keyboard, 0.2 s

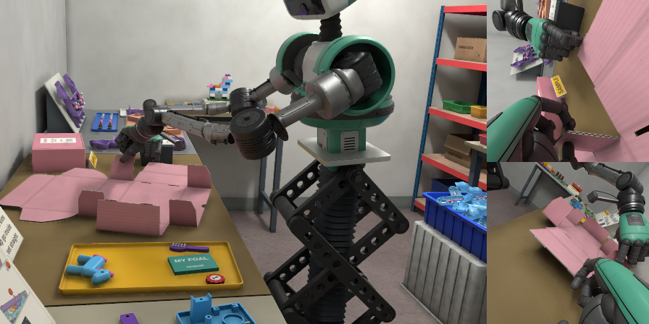R -261 465 1681, 6 96 -26, 21 -27 -94, 28, tips 16 17 106, 16 76 107, 6 44 74, -10 40 66, -21 39 59. L -343 410 1502, -63 77 -9, 16 1 -99, 0, tips 18 -37 106, 24 -50 108, 7 -45 62, -10 -44 55, -22 -42 50. Base. Camera 495, 2 25 97, 100 -6 0

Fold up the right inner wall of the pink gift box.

R> a1 f7 s1 x1 L> r5 thumb 1 -1 0 index 0 1 -1 ring 0 0 1
